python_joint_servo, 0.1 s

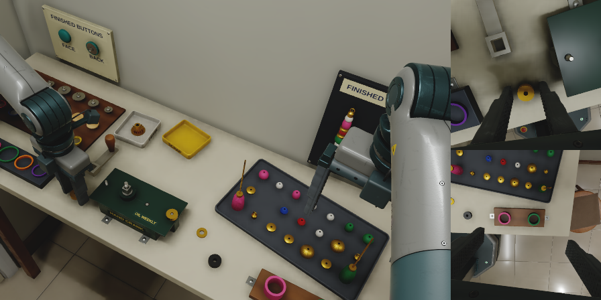R joints 143 58 -115 86 -64 113 -153, 523 -474 293, 0 0 -100, 0 -100 0, 128. L joints 115 28 -109 130 104 -71 93, 430 86 12, 0 0 -100, -5 -100 0, 42. Torso joints 560. Camera 136 -456 822, 57 31 -76, 55 -83 7
right.servo_j([2.495, 1.007, -2.006, 1.496, -1.124, 1.969, -2.669])
right.gripper.move(0.128)
left.servo_j([2.011, 0.484, -1.898, 2.268, 1.809, -1.239, 1.629])
left.gripper.move(0.042)
torso.move(0.560)

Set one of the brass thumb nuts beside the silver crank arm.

right.servo_j([2.495, 1.006, -2.006, 1.495, -1.124, 1.969, -2.669])
left.servo_j([2.011, 0.485, -1.897, 2.266, 1.811, -1.241, 1.627])
